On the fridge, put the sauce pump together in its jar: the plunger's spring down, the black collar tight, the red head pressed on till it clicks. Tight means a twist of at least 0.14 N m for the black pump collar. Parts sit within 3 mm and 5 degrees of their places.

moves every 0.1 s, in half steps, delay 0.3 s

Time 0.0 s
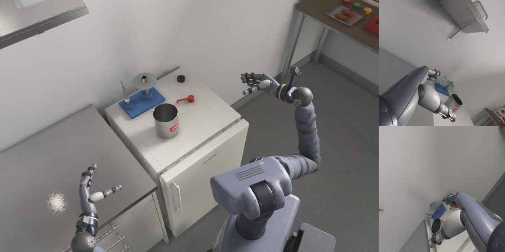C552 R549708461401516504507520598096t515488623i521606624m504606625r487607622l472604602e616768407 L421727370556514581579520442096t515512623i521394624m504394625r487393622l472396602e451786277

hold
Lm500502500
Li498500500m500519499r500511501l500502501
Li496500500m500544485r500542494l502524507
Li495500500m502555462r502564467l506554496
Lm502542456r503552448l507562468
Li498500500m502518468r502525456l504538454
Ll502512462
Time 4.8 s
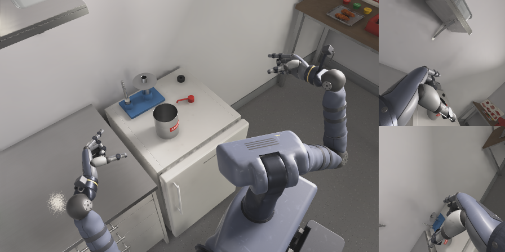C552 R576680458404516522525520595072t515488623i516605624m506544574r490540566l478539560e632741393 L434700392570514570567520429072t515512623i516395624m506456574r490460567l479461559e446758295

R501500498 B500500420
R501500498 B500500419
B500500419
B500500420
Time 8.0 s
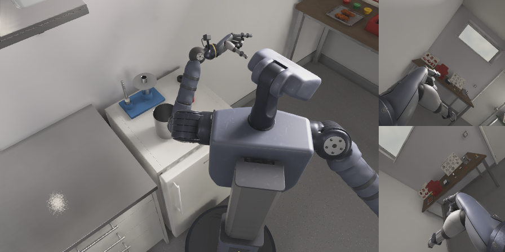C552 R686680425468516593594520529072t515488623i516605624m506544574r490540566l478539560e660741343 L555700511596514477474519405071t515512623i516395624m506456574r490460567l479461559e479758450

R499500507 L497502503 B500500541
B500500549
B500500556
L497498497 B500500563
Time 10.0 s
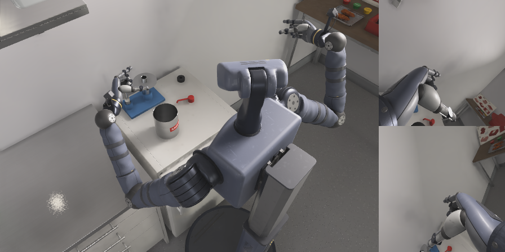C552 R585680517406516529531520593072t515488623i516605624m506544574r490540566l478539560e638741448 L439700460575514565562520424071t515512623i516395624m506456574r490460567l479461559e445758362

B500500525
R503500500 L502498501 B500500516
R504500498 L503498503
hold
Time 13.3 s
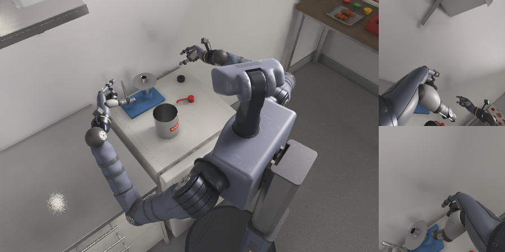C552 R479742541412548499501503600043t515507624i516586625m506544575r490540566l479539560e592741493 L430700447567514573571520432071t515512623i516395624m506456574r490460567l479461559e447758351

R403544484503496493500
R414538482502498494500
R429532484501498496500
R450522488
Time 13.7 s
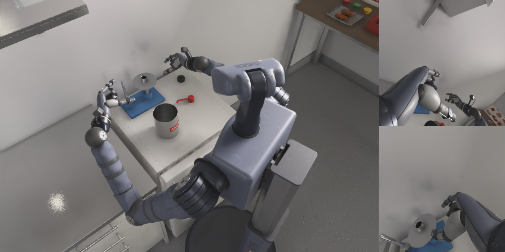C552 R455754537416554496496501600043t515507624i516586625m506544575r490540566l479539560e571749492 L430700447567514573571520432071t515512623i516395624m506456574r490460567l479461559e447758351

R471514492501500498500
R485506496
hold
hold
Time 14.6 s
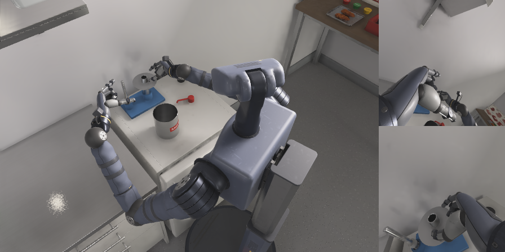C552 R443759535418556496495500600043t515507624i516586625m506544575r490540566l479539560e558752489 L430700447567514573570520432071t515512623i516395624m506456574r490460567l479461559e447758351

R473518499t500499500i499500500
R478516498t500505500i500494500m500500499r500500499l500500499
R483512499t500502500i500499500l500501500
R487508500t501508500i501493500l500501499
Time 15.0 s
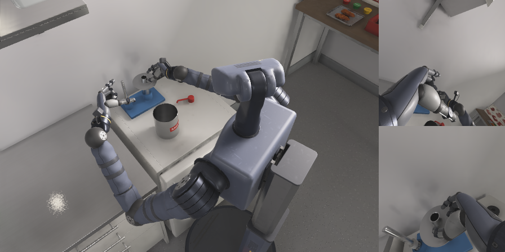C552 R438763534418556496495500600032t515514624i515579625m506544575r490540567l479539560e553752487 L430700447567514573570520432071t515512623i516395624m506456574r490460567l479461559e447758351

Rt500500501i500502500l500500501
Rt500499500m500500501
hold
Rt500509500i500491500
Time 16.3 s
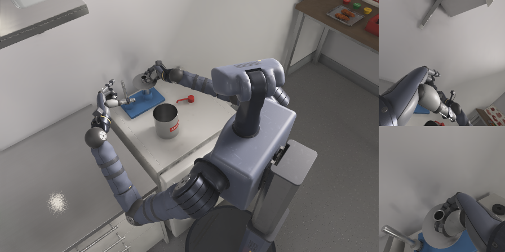C552 R434765534418557496495500600015t515526624i516568625m506544572r490540564l479539558e550753486 L430700447567514573570520432071t515512623i516395624m506456574r490460567l479461559e447758351

Rt502521494i502478493m500500497r500500497l500500498
hold
Rm500500497r500501497l500500498
hold
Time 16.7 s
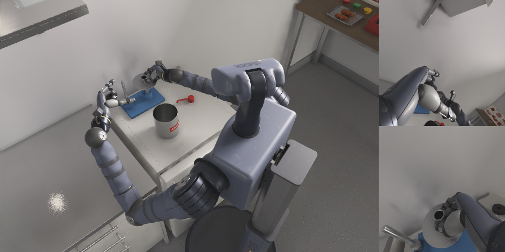C552 R434765534418557496495500600015t516526624i516568625m506544568r490540561l479539555e550753486 L430700447567514573570520432071t515512623i516395624m506456574r490460567l479461559e447758351

Rm500500497l500501498
hold
Rm500501498r499501499l500501499
hold
R500496500
R500488500r500501499l500501499
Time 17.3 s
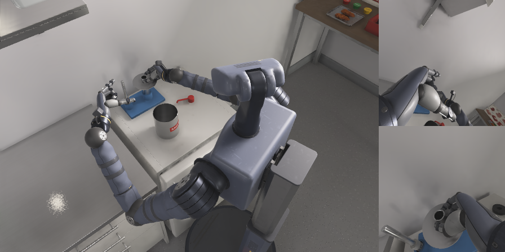C552 R434765534418556496495500600015t515526624i515568625m506544563r490541557l478540552e550753486 L430700447567514573570520432071t515512623i516395624m506456574r490460567l479461559e447758351

R500474497
R500454497
R501440498
R503424500e495474522
R503416497500498500500e494470526
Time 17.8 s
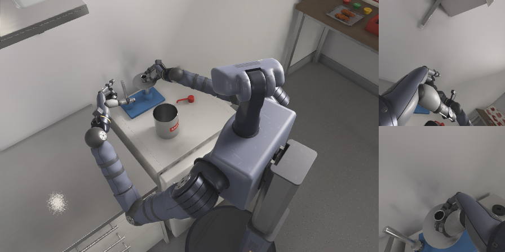C552 R434761534418557496495500600015t515526624i515568625m506545563r490542556l478541551e550752487 L430700448567514573570519432071t515512623i516395624m506456574r490460567l479461559e447758351

R509418479500494500500e504472524
R518426458500488500500
R531434435500480500500
R541444417500474500500
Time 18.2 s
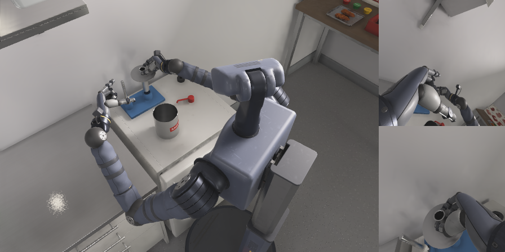C552 R434747534418557495494500600015t514526624i515568625m506545563r490542556l478541551e550746492 L430700447567514573570520432071t515512623i516395624m506456574r490460567l479461559e447758351

R550458406500470500500
R552468403500468500500e561492513
R555480403500468500500e562490512
R555486403500468500500e563492507
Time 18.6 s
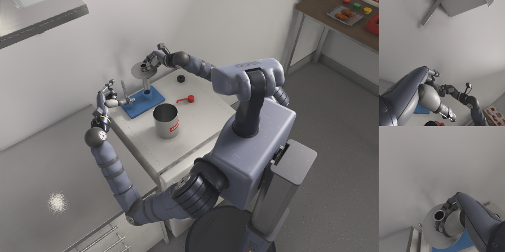C552 R441734518419557483479500598015t514526624i515568625m506545563r490542556l478541551e558744495 L430700447567514573570520432071t515512623i516395624m506456574r490460567l479461559e447758351

R556494404499470502500e562492503
R557500407499474502500e561492500
R550504419498480499500
R541504436498486499500
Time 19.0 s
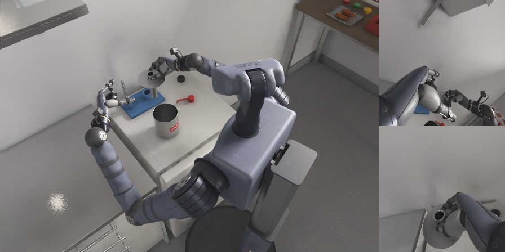C552 R453730497425557466458500591015t514526624i515568625m506545563r490542556l478541551e571743496 L430700447567514573570520432071t515512623i516395624m506456574r490460567l479461559e447758351

R525510459500490500500
R513520480
R505540494
R503562497
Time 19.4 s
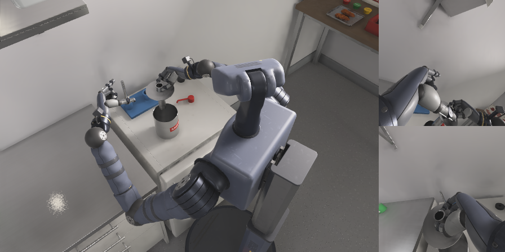C552 R463731480431557456446500584015t515526624i515568625m506545563r490542556l478541551e580743495 L430700447567514573570520432071t515512623i516395624m506456574r490460567l479461559e447759351

R501576498
R500578500
R500568500
R501554498
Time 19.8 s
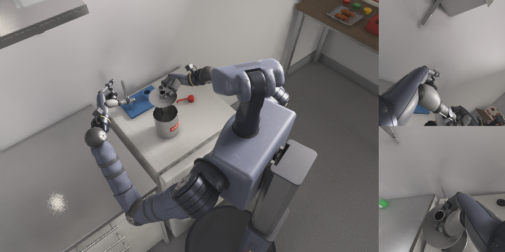C552 R464741479431557455446500584015t515526624i515568625m506545563r490542556l478541551e585747491 L430700447567514573570520432071t515512623i516395624m506456574r490460567l479461559e447759351

R501538498
R503524500
R502510501
hold
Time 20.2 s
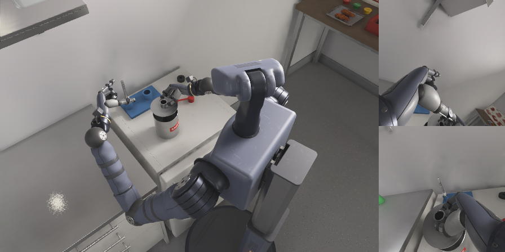C552 R464755479431557455446500584015t514526624i515568625m506545563r490542556l478541551e588751486 L430700447567514573570520432071t515512623i516395624m506456574r490460567l479461559e446759351

hold
R501498498
hold
hold
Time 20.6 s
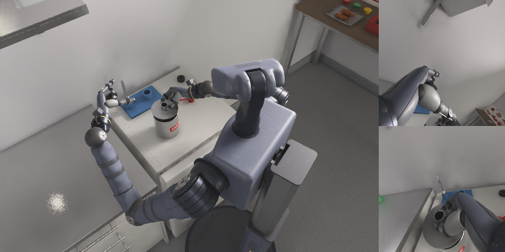C552 R464758480431557455446500584015t514526624i515568625m506545563r490542556l478541551e589751486 L430700447567514573570520432071t515512623i516395624m506456574r490460567l479461559e447759351

R501504498499500502500
R501512498
R501516498
R501516498
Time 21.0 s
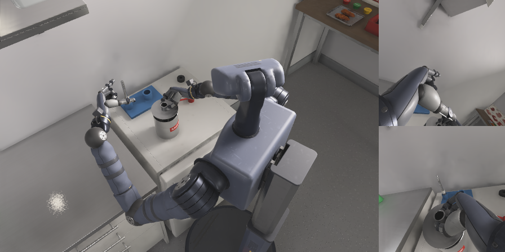C552 R464758480431557455446500584015t514526624i515568625m506545563r490542556l478541551e589751485 L430700447567514573570520432071t515512623i516395624m506456574r490460567l479461559e447759351

R501516498
R501516498
R500514500e503498500
R500512500
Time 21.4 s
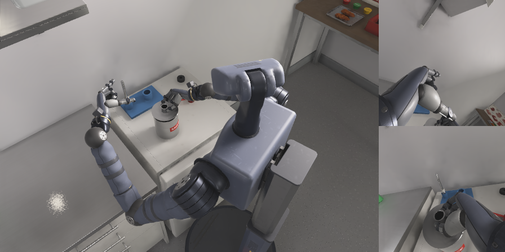C552 R464761479431556455446500584015t514526624i515568625m506545563r490542556l478541551e590753484 L430700447567514573570520432071t515512623i516395624m506456574r490460567l479461559e447759351

R500506500
hold
hold
R501500498t502511498i502489498
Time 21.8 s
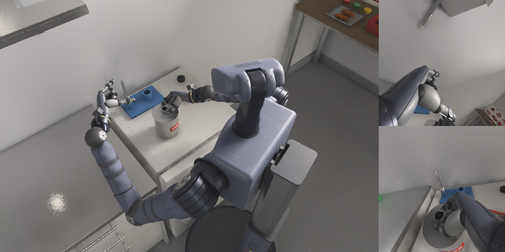C552 R464765479430556455446500584015t515526624i515568625m506545563r490542556l478541551e590753483 L430700447567514573570520432071t515512623i516395624m506456574r490460567l479461559e447758351

Rt499500500i500499500
Rt500498500i500501500
Rt500497500i500502500
Rt500497500i500503500
Rt500493500i500507500m500499503r500499502l500499501
Rm500499507r500497503l501498505
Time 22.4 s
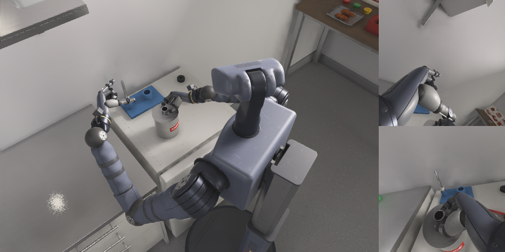C552 R464765479430556455446500584019t515523624i515571625m506545563r490542556l478541551e590753483 L430700447567514573570520432071t515512623i516395624m506456574r490460567l479461559e447758351

Ri500504500m500499508r500498506l500499504
Rm500500506r500499504l501498504
Rm500500505r500500503l501499504
R499494502t500494500i500505500r500500502l501499504
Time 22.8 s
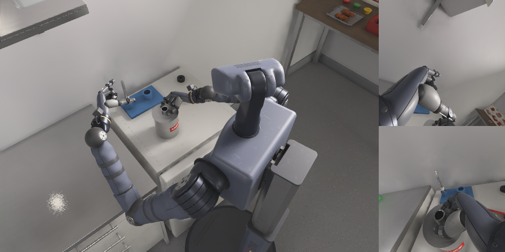C552 R464765479430556455446500584028t514517624i515577625m506543569r490540559l478540554e590753483 L430700447567514573570520432071t515512623i516395624m506456574r490460567l479461559e447758351

R499486504r500500502l500501503
R492472514m500500501r500500502l500500502
R479456526499500502500r500500502l500500501
R459452541t501499500r500500502
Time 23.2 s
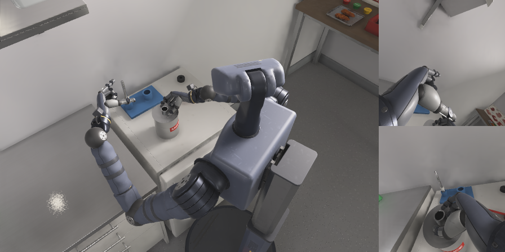C552 R464763480430556455446500584034t514513624i515581625m506543574r490540563l479539559e590752484 L430700447567514573570520432071t515512623i516395624m506456574r490460567l479461559e447758351

R438458555499500502500
R423466561497500503500
R417476564497502503500
R416486566497502503500t500505500i501495500
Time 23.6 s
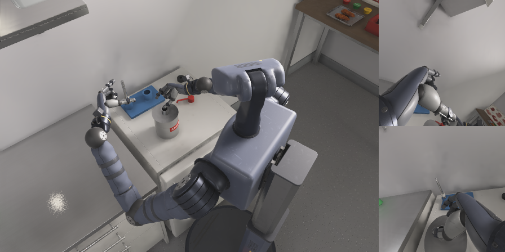C552 R453753489430555454446500584037t515511624i515582625m506543574r490540565l478539560e581749490 L430700447567514573571520432071t515512623i516395624m506456574r490460567l479461559e447758351

R418492567
R418498567500502503500t500505500e419478512
R418502570499502504500t500503500i500497500
R426506569t500510499i500490499m500500498r500501499l501501498
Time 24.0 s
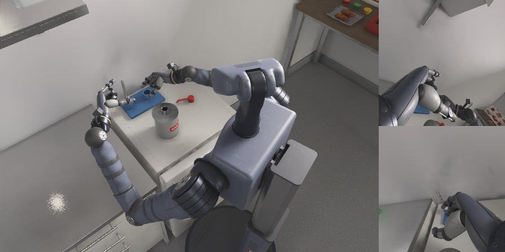C552 R435750504429553454446501584031t515515624i515578625m506543574r490540565l478539560e563747493 L430700447567514573571520432071t515512623i516395624m506456574r490460567l479461559e447758351

R439506564t500502500i500497500m500501500r500500501l501500500
R457504550t500499500i500502500m500500501r500500501
R475504534l500500501
R489504520500502500500
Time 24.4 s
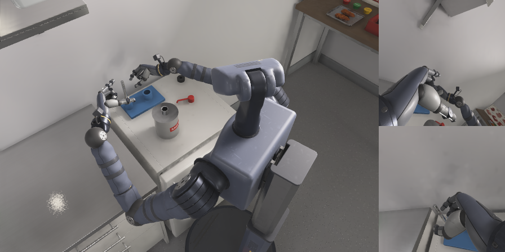C552 R422751516428551453446500584021t515521624i515571625m506544573r490540565l479539559e546741495 L430700447567514573571520432071t515512623i516395624m506456574r490460567l479461559e447758351

R497502510
hold
hold
hold
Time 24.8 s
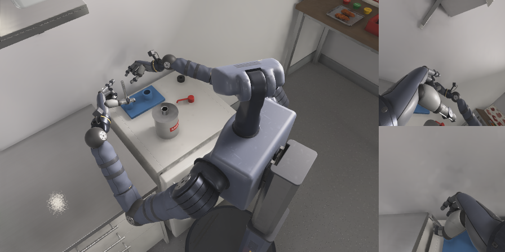C552 R418751521427551454446500584027t515517624i515576625m506543575r490540566l479539560e541739495 L430700447567514573570520432071t515512623i516395624m506456574r490460567l479461559e447758351

hold
hold
hold
R500502500
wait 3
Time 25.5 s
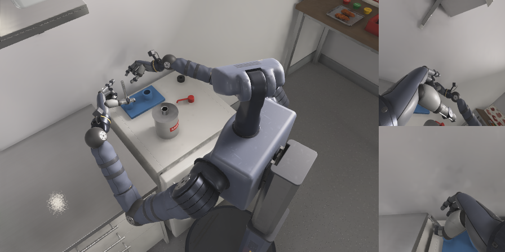C552 R418752522427551454447500585027t515517624i515576625m506543575r490540566l479539560e541739495 L430700447567514573570520432071t515512623i516395624m506456574r490460567l479461559e447758351

R494504495t500505500i500496500
R486508489
R478514485t500505500i500496500
R473520483t500504500i500496500
R474520484t500503500i500496500
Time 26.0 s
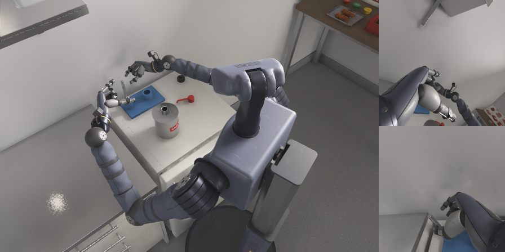C552 R417753521427551454447500585023t515520624i515574625m506543575r490540566l479539560e540739494 L430700447567514573570520432071t515512623i516395624m506456574r490460567l479461559e447758351

R478514485t500503500i500496500
R485510490m500500499r500500499
R489508491t500507499i500493499m500500497r500500498l500500498
Rt500501500i500499500m500500499r500501500l500499500
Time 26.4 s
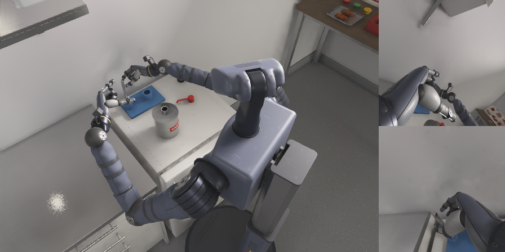C552 R412756517427551454447500585017t515524624i515569625m506543575r490540566l479539560e535740491 L430700447567514573570520432071t515512623i516395624m506456574r490460567l479461559e447758351

R498500499t500504499i500495499r500500499l500500499
Rt499497501i499502501m500500502r500500501l500500501
Rt500502501i500497501
Rt500502501
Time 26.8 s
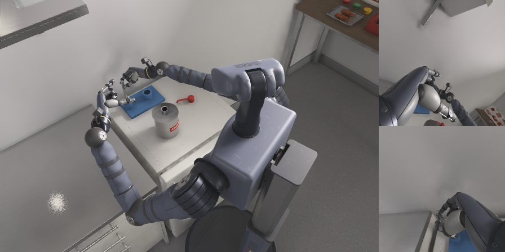C552 R410758516427551454447500585010t515528624i516565625m506543573r490540565l479539559e534740490 L430700447567514573570520432071t515512623i516395624m506456574r490460567l479461559e447758351

R500500500t500505500i500494500
Rt500506500i501493500
Rt500505500i501493500
Rt500505500i501493500
Rt500503499i500496499
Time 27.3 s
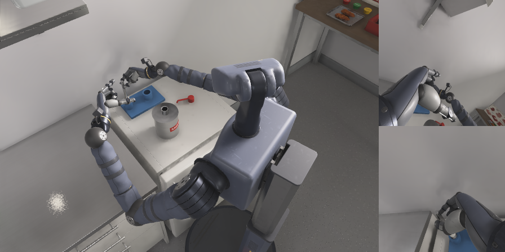C552 R410758516427551454447500585006t515531625i515562626m506543574r490540566l478539559e534740490 L430700447567514573570520432071t515512623i516395624m506456574r490460567l479461559e447758351

Rt500507498i501492497m500500498r500500499l501500499
Rt501512496i502489495m500500497r500500497l501500497
Rm500500497
Rt501513496i502488496m500500497r500500497
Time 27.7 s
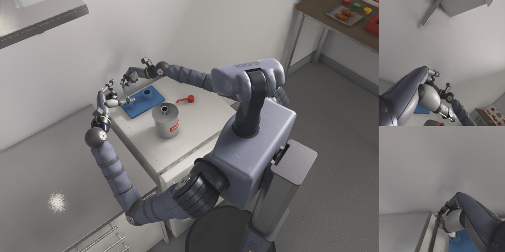C552 R410757516427551454447500585003t515533625i516558626m506543574r490540566l478539559e534740490 L430700447567514573570520432071t515512623i516395624m506456574r490460567l479461559e447758351

Rm500500497r500500497l501500498
Rm500500497l501501498
Rm500500497r500500497l500501498
Rm500500497r500500497l500500498
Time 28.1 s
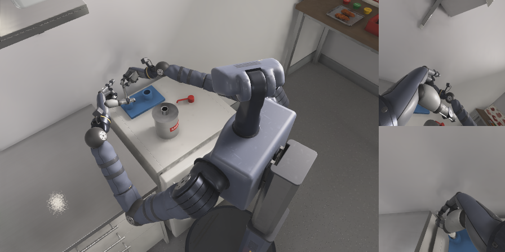C552 R410758516427551454447500585001t515534624i516558626m507544570r490540562l479539556e534740490 L430700447567514573570520432071t515512623i516395624m506456574r490460567l479461559e447758351

R500494500
R500484500m500500497r500501497l500501498
R500468500
R501454498
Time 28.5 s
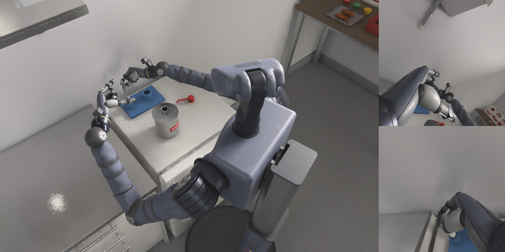C552 R410757516427551454447500585001t515534624i516558626m507544567r490540559l479540553e534740490 L430700447567514573570520432071t515512623i516395624m506456574r490460567l479461559e447758351

R501442498m500501498r499501499l500501499
R502432501
R503430500e501472518
R507436495t502512497r500502499
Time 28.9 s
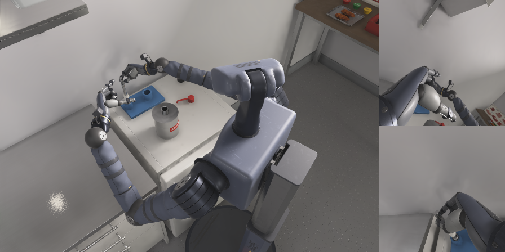C552 R410749516427551454447500585001t515534624i516558626m507544564r490541557l479541552e534738492 L430700447567514573570520432071t515512623i516395624m506456574r490460567l479461559e447758351

R515442491
R527442486
R538442479500498500500
R548448472
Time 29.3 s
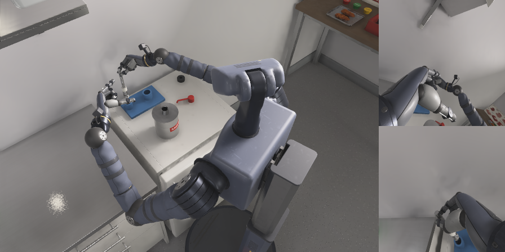C552 R412735515427551454447500585002t515534625i516558626m507545563r490543556l478542551e535733495 L430700447567514573570520432071t515512623i516395624m506456574r490460567l479461559e447758351

R559454465
R572460458500496500500
R580466451
R584472447500496500500e574498516
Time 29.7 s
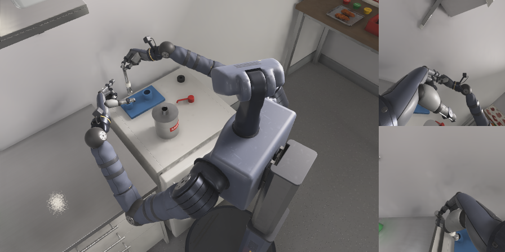C552 R421724510427551454447500585002t515534625i516558626m507545563r490543556l478542551e543733499 L430700447567514573570520432071t515512623i516395624m506456574r490460567l479461559e447758351

R584478444500494500500
R582484446
R577492446498496499500
R571496447498496499500
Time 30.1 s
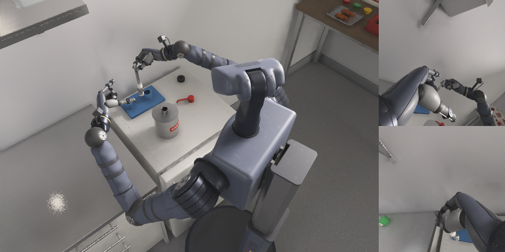C552 R439718499428551453445500583002t515534625i516558626m507545563r490543556l478542551e558733502 L430700447567514573570520432071t515512623i516395624m506456574r490460567l479461559e447758351

R563500450
R554500456
R543500463500496500500
R534502471
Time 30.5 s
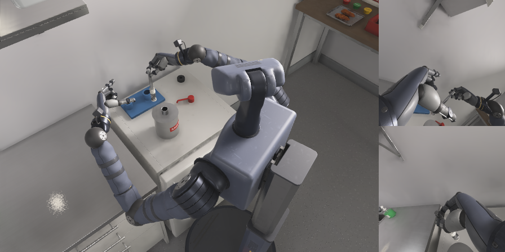C552 R456717487429551451443500582002t515534625i516558626m507545563r490543556l478542551e572733502 L430700447567514573570520432071t515512623i516395624m506456574r490460567l479461559e447758351

R525502479
R518502484
R512502489
R506504492
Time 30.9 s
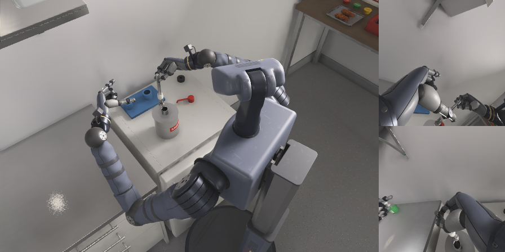C552 R462717481430551450442500582002t515534625i516558626m507545563r490543556l478542551e579732502 L430700447567514573570520432071t515512623i516395624m506456574r490460567l479461559e447758351

R504502495
hold
hold
hold
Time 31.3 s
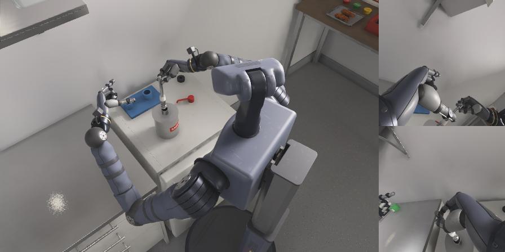C552 R464718479430551450442500582002t515534625i516558626m507545563r490543556l478542551e580732501 L430700447567514573570520432071t515512623i516395624m506456574r490460567l479461559e447758351

R503504497
R505508494
R504510495t503512496e510498500
R501508498
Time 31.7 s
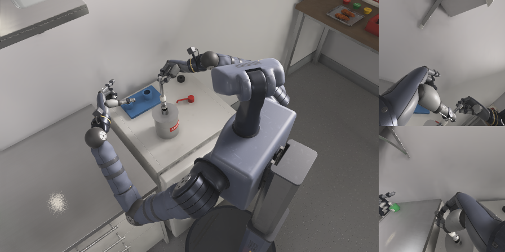C552 R464718479430551450442500581002t515534625i516558626m507545563r490543556l478542551e581732501 L430700447567514573570520432071t515512623i516395624m506456574r490460567l479461559e447758351

R500508500
R500508500
R500506500
hold
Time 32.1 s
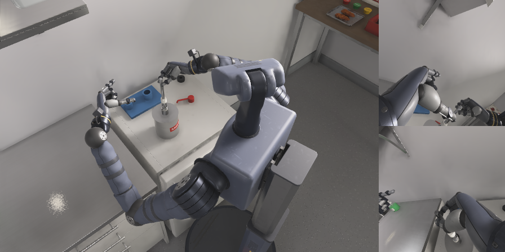C552 R464720479430551450442500581002t516534625i516558626m507545563r490543556l478542551e582733501 L430700447567514573570520432071t515512623i516395624m506456574r490460567l479461559e447758351

hold
hold
R500498500
R500490500
R500486500
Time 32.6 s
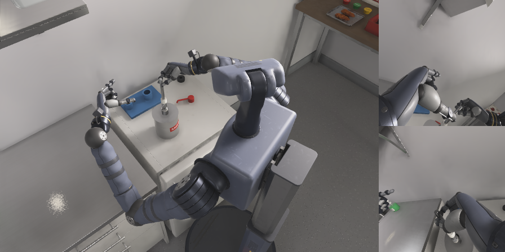C552 R464720479430551450442500581001t517535625i516558626m507545563r490543556l478542551e582733501 L430700447567514573570520432071t515512623i516395624m506456574r490460567l479461559e447758351

R500484500
R501488498
Rt500512496
hold
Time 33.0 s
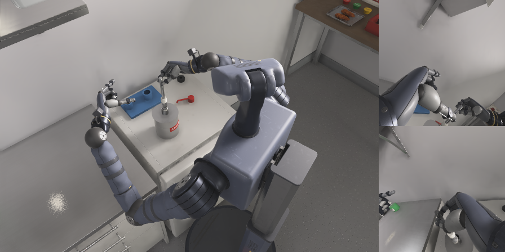C552 R464718479430551450442500581001t517535625i516558626m507545563r490543556l478542551e581732501 L430700447567514573570520432071t515512623i516395624m506456574r490460567l479461559e447758351

hold
R499502502
R496504505
R498504506
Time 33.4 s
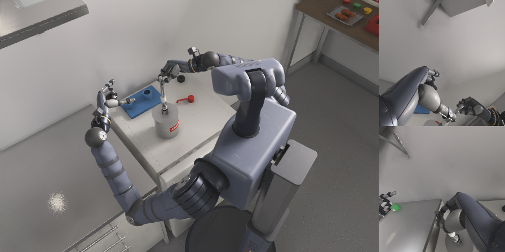C552 R464717479430551450442500581001t515535624i516558626m507545563r490543556l478542551e581732502 L430700447567514573570520432071t515512623i516395624m506456574r490460567l479461559e447758351

R498504506
R498504506
R496506505
R497506503
